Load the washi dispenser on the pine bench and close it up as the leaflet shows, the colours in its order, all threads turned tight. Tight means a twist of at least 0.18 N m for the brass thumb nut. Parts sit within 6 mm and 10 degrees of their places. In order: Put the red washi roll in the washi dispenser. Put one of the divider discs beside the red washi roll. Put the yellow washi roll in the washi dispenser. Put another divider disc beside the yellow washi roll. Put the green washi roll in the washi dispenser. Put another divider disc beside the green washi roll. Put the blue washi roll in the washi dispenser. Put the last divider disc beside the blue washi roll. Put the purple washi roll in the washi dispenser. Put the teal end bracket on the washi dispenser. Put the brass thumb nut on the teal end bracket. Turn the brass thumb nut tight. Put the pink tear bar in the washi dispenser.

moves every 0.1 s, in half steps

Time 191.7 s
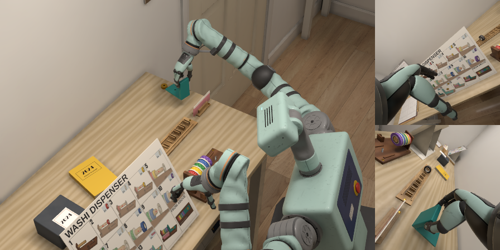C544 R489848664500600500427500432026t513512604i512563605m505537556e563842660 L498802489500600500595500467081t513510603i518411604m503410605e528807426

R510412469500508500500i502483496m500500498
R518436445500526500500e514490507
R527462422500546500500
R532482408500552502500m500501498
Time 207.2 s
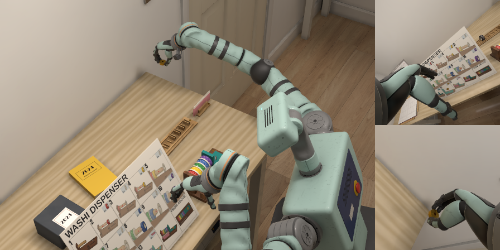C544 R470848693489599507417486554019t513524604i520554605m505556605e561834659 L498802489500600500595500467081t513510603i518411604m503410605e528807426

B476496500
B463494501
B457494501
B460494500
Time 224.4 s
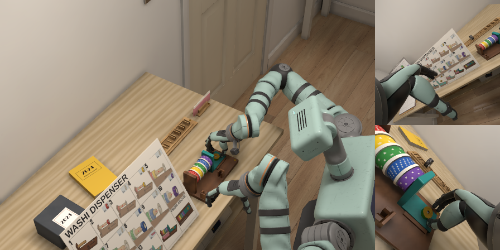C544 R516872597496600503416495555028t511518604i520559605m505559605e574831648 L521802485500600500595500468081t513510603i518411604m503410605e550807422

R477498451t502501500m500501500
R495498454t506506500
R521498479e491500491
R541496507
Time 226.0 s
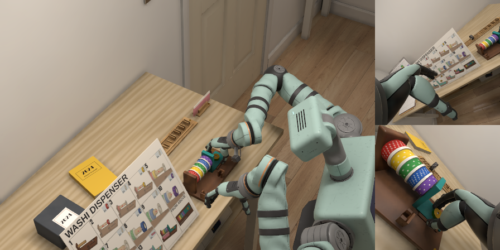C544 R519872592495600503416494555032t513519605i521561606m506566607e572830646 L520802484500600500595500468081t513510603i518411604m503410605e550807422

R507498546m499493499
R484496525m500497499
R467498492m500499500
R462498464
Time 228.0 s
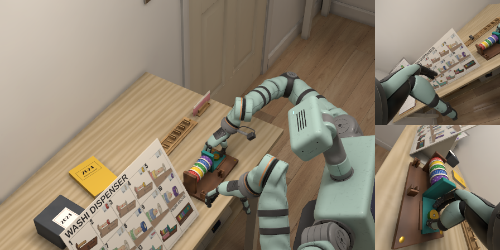C544 R517872593500600500407500465028t512519605i520560606m505560605e585847656 L520802485500600500595500468081t513510603i518411604m503410605e550807422

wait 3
R502498500
hold
R502498502
hold
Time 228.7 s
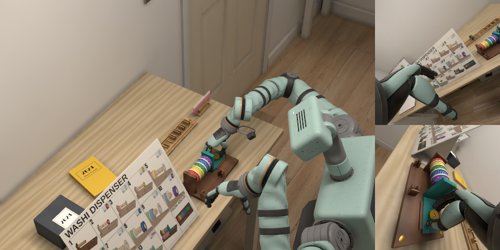C544 R517872593500600500407500464028t512519605i520560606m505560605e585847656 L520802485500600500595500468081t513510603i518411604m503410605e550807422

hold
hold
R502498500500502500500t500506500i500494500m500495500
R502496500500504500500
R502496500500510500500t500501500i500494500m500495500
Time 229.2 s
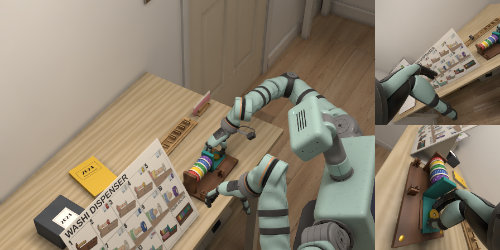C544 R517872593500600500406500466022t512521605i520555606m505556605e585847656 L520802485500600500595500468081t513510603i518411604m503410605e550807422

R502498500500516500500i500494500m500495500
R502498498500524500500i500494500m500495500
R502496498500532500500t501510498i500497499m500498499
R504496500500540500500t502520494i499494497m500494497
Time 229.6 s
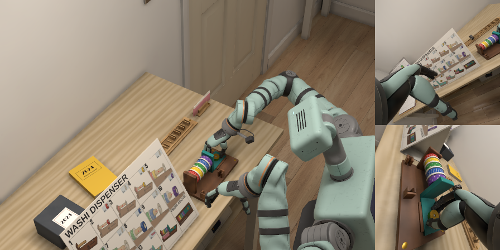C544 R516872593500600500401500483019t512521605i520551606m505554606e583844655 L520802485500600500595500468081t513510603i518411604m503410605e550807422

R504498502500546502500t503528490i498491496m499490495
R502496502500550502500t504528490i498489496m499487494
R500496502500550500500t505526490i498489496m499486494
R500496502500548500500t506526490m499485493
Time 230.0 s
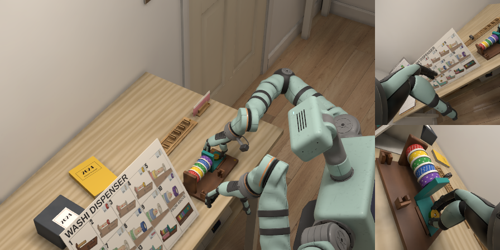C544 R517872593500600500402500520017t509524604i521550605m506555606e578839652 L520802484500600500595500468081t513510603i518411604m503410605e550807422

R500496502500550500500
R500496502500550500500t508527490
R500496502500550500500
R502496502500550500500t510527490
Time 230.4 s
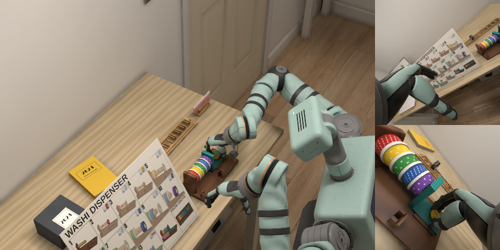C544 R516873593500600500416500555016t507524604i521550605m505555605e572830646 L520802484500600500595500468081t513510603i518411604m503410605e550807422

R502496502500546500500
R502494502500528500500t512527490i497490496
hold
Rt515527490
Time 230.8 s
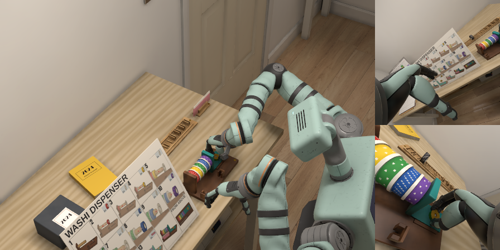C544 R516873593500600500430500571015t506524604i521549605m505555605e569824642 L520802484500600500595500468081t513510603i518411604m503410605e550807422

hold
R504496502
Rt515527489i497490496
hold
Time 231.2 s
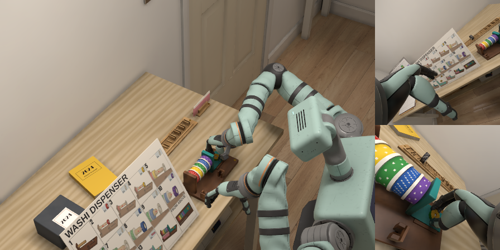C544 R516873593500600501430499571016t507524604i521550605m505555605e569824642 L520802485500600500595500468081t513510603i518411604m503410605e550807422

hold
R502496502500500500500t516527488i496489495
hold
hold
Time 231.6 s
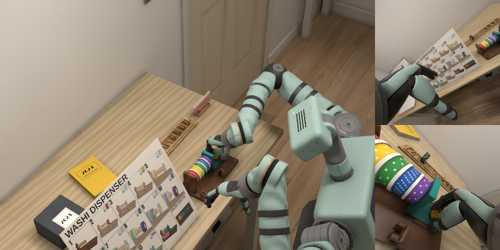C544 R516873593500600501430499571016t509524604i520551605m505555605e569824642 L520802484500600500595500468081t513510603i518411604m503410605e550807422

hold
Rt513526490m500486494
Rt507513497i499494498m500493497
R504496502498502500500t500499500i500501500m500500501
R504496502498504500500m500501500
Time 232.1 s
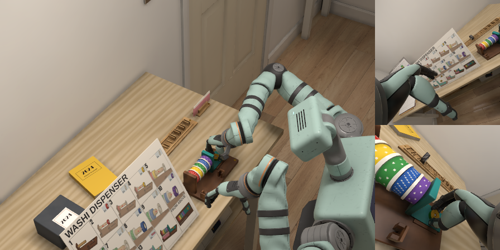C544 R516872593500600500430500571018t509523604i521551605m505556606e569824642 L520802485500600500595500468081t513510603i518411604m503410605e550807422

Rt501499500i499502500m500501500
Rt501499500i499502500m500502499
Rt501497500i500502500m500503500
R502496500t502494500i500507500m500506500
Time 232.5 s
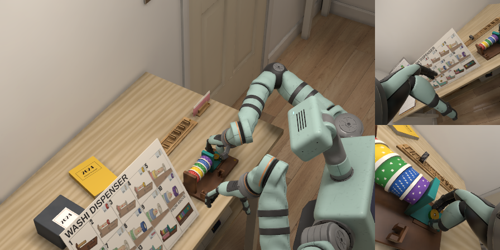C544 R516872593500600500431500572024t509520604i520555605m505558605e569824642 L520802485500600500595500468081t513510603i518411604m503410605e550807422

Rt503496500i500507500m500503500
Ri500505500
Rt502500500m501500500
Rt501501500
hold
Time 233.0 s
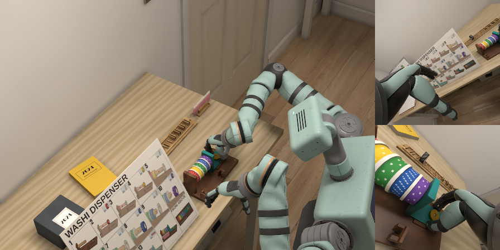C544 R516872593500600500431500572032t512517604i520561605m506561606e569824642 L520802485500600500595500468081t513510603i518411604m503410605e550807422

hold
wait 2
R504480500t500501500i500499500m500499500
R504458500t501506499i500497499m500497499
R502434502t500501500i500498500m500499500
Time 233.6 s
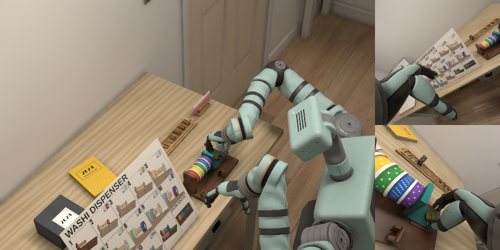C544 R517866593500600500431500572027t513520604i520560605m506559605e570821641 L520802485500600500595500468081t513510603i518411604m503410605e550807422

R500416506
R499416522500498502500
R497430544502496502500e526494522
R491456573504494504500
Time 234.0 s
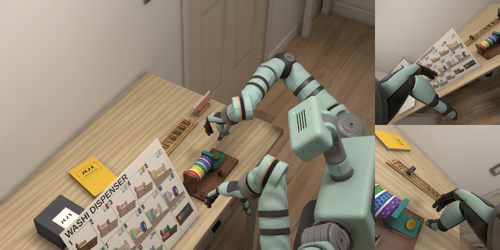C544 R515850600499600501429499570028t513519604i520559605m506560605e575814643 L520802484500600500595500468081t513510603i518411604m503410605e550807422

R486480593504490506500
R487494601504490506500
R489498603504490506500
R489498603504490506500
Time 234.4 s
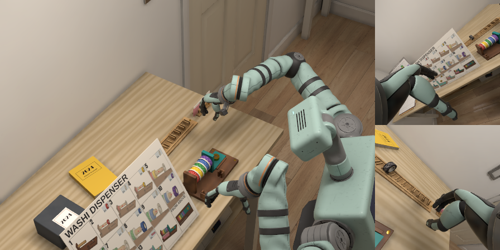C544 R512849623495600503424494564028t512519604i520559605m506560605e586823654 L520802485500600500595500468081t513510603i518411604m503410605e550807422

R487496603504492506500
R487498603504492506500
R487498601506490506500
R486500599507490508500
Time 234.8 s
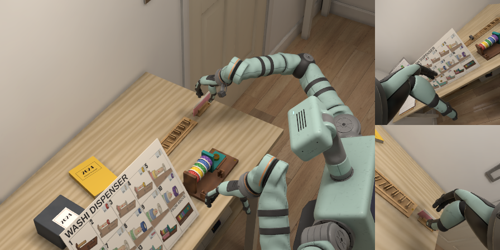C544 R508849646491599506420489558028t512519604i520559605m506560605e596829660 L520802485500600500595500468081t513510603i518411604m503410605e550807422

R488508595505490508500
R491524575504492506500
R493542551
R498556524
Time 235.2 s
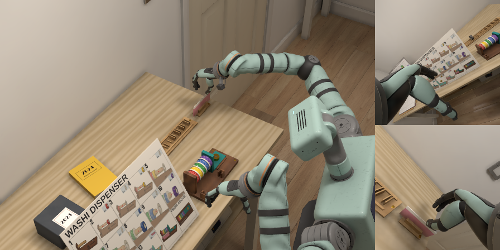C544 R506857661488599508417485554028t512519604i520559605m506560605e602833663 L520802485500600500595500468081t513510603i518411604m503410605e550807422

R500562504
R502554498
R502538498
R502518498
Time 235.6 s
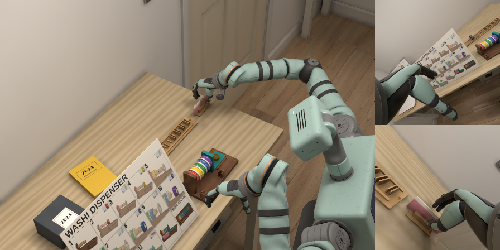C544 R506868661487599508418485554028t512519604i520559605m506560605e604838664 L520802485500600500595500468081t513510603i518411604m503410605e550807422

R504504498500498500500
hold
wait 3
R500496498
R500494498
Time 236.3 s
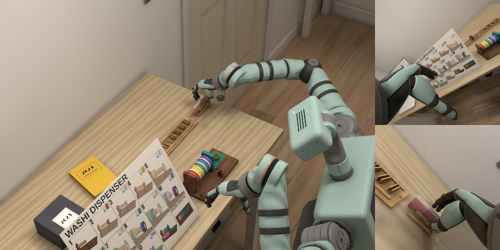C544 R506868661487599508417485554028t512519604i520559605m506560605e604838664 L520802485500600500595500468081t513510603i518411604m503410605e550807422

hold
hold
hold
Rt500505500i500495500m500494500
hold
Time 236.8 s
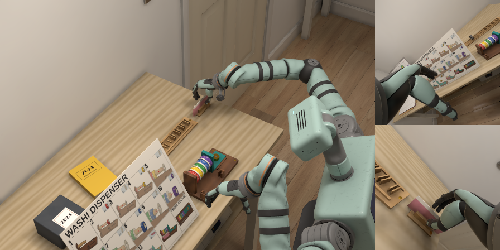C544 R506868661487599508417485554023t513521605i520557605m506557606e604838664 L520802485500600500595500468081t513510603i518411604m503410605e550807422

Rt500505500i500495500m500494500
Rt500504500i500494500m500494500
Rt500504500i500495500m500494500
Rt500504500i500494500m500494500
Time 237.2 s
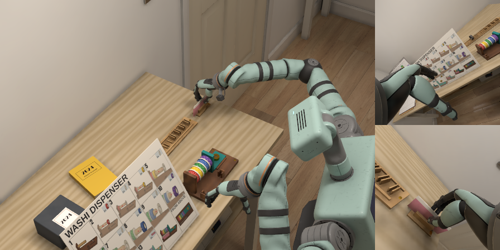C544 R506868661487599508417485554011t513526605i520550606m506550606e604838664 L520802485500600500595500468081t513510603i518411604m503410605e550807422

Rt500505500i500494500m500494500
Rt500505500i500494500m500494500
Rt500505500i500494500m500495500
Rt500505500
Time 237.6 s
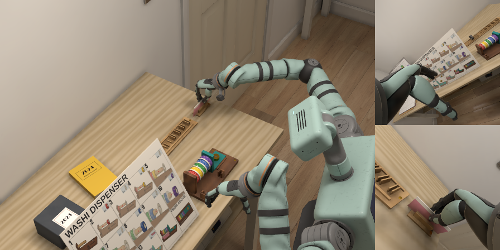C544 R506868661487599508417485554001t513530605i521544606m506544606e604838664 L520802485500600500595500468081t513510603i518411604m503410605e550807422

Rt500504499i499497499m499497498
Rt501510496i498495497m499494496
Rt502516493i497492496m499492495
Rm499492495
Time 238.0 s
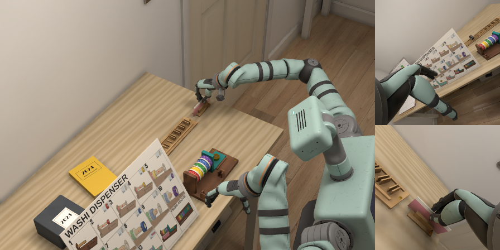C544 R506868661487599508417485554000t513532604i520543605m505543605e604838664 L520802485500600500595500468081t513510603i518411604m503410605e550807422

R502488500t502516494i498492497m499491496
R502474500
R504452496
R503430492
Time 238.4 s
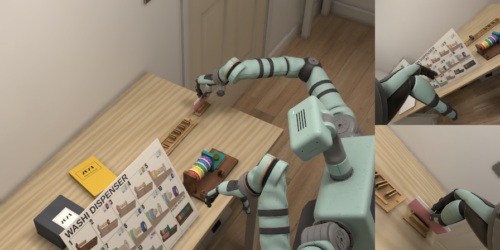C544 R506860661487599508417485554000t513532604i520543605m505543606e603836663 L520802485500600500595500468081t513510603i518411604m503410605e550807422

R508424475
R513434449
R517452427
R522472412
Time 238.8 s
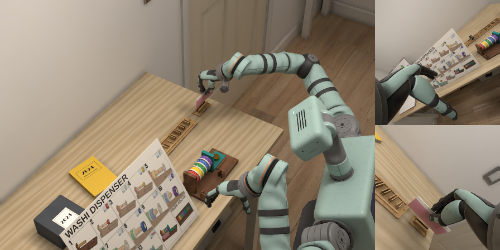C544 R509848648487599508417484554000t513532604i520543605m506543606e600831662 L520802485500600500595500468081t513510603i518411604m503410605e550807422

R524486404
R524490402
R524490404
R524490402
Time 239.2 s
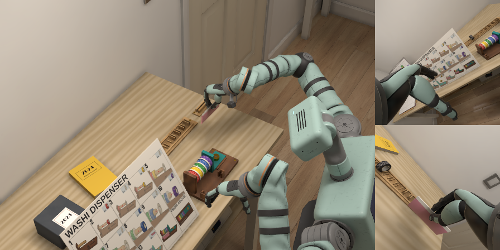C544 R514846627487599509417484554000t513532604i520543605m506543606e594827659 L520802485500600500595500468081t513510603i518411604m503410605e550807422

R524490400
R526490402
R526490402
R524490402
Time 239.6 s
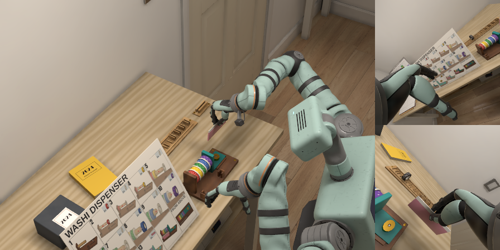C544 R519845605487599509417484554000t513532604i520543605m506543606e585820652 L520802485500600500595500468081t513510603i518411604m503410605e550807422

R524490404
R524488404
R520492403
R514498401
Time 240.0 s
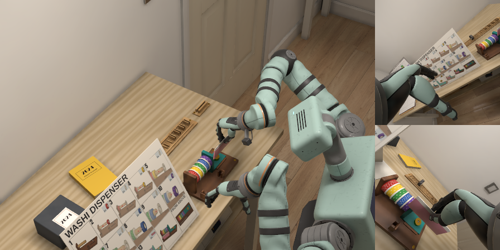C544 R523844583487599509417484554000t513532604i520543605m506543606e574808639 L520802485500600500595500468081t513510603i518411604m503410605e550807422

R498508406e447482425
R479522417
R468536434
R469546458
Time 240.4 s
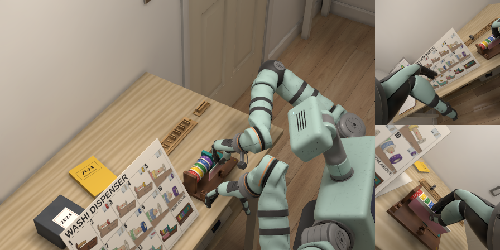C544 R517850566488599509417485554000t513532604i520543605m506543606e563806622 L520802484500600500595500468081t513510603i518411604m503410605e550807422

R477546479
R486538495t501516494i498493497m499492495e478544497
R494524502e484540505
R498508502e492522505
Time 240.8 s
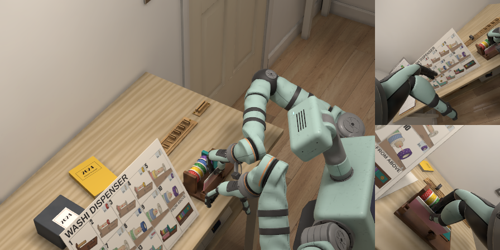C544 R514858564488599508417485554000t513532604i520543605m506543605e558813620 L520802485500600500595500468081t513510603i518411604m503410605e550807422

Re498506502
hold
hold
R498504504496496494500
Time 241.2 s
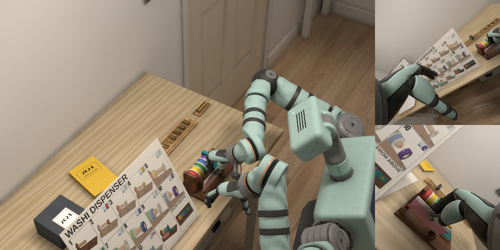C544 R513858564488599508417486553000t513532604i520543605m506543605e558813620 L520802484500600500595500468081t513510603i518411604m503410605e550807422

R496512504493492490500
R498516504496494494500
R500514502
hold
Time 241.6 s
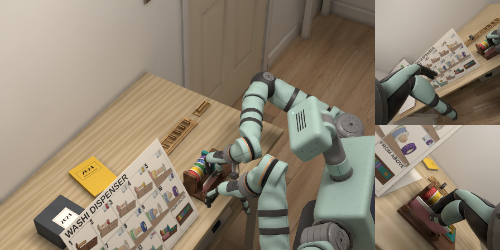C544 R513862564492600505414490551000t513532604i520543605m506543605e558818622 L520802485500600500595500468081t513510603i518411604m503410605e550807422

hold
hold
hold
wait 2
R504498502
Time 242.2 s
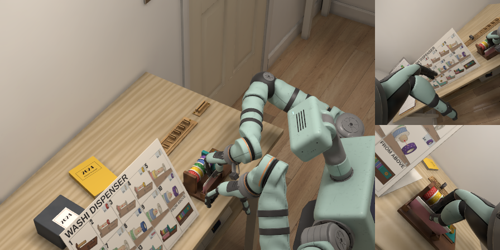C544 R513862564492600505414490551000t513532604i520543605m506543605e557818622 L520802485500600500595500468081t513510603i518411604m503410605e550807422

R504498504
hold
hold
hold
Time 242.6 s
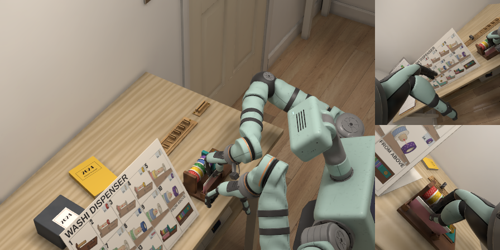C544 R513862565492600505414490551000t513532604i520543605m506543605e558818623 L520802485500600500595500468081t513510603i518411604m503410605e550807422

R502506500
R502514500
R502512502
R504508502
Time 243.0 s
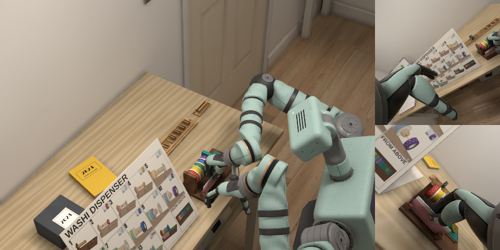C544 R513865565492600505414490551000t513532604i520543605m506543605e557820623 L520802485500600500595500468081t513510603i518411604m503410605e550807422

hold
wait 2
R504496500t500508497i499497499m499496498
Rt499500500i500499500m500499500
R506494500t500499500i500501500m500501500
